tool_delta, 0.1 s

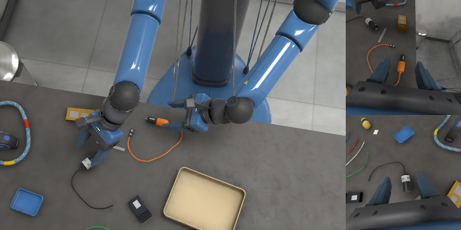R -226 1149 337, -50 75 -43, -65 0 76, 60. L 1 1149 446, -77 62 16, 21 0 98, 60. Base. Camera 1240, 0 93 36, 100 0 0

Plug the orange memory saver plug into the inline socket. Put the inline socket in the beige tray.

R497500509 L497500509499501501500 B500500500
